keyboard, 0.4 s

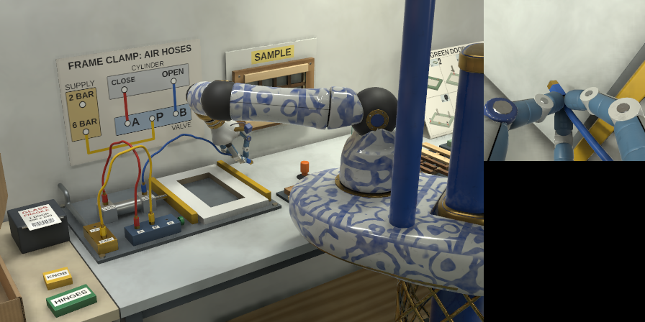R -14 719 1760, 46 84 28, -74 53 -40, 4, tips 0 -9 144, 9 4 145, -10 5 144. Base. Camera 1587, -1 38 92, 100 2 0

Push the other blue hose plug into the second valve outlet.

> d7 r29 s71 i2 e8 j11 x4
